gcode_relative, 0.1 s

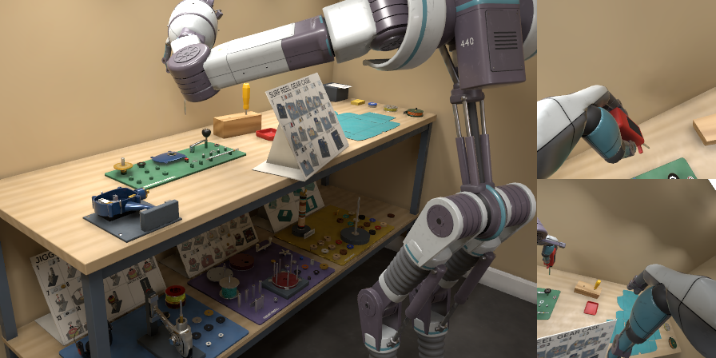R 597 68 567, 0 0 -100, 100 0 0, 119, tips 21 -14 152, 30 130 154, 6 130 155. L 808 474 275, -5 -4 -100, -88 -48 6, 36, tips 21 -29 153, 29 -84 154, 5 -86 154. Base. Camera -923 989 584, 83 -42 -37, -44 -90 3

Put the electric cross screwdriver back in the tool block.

T2 G91 G1 X12.3 Y-19.2 Z0.1 A0.3 B-0.1 C-1.2 S21.0
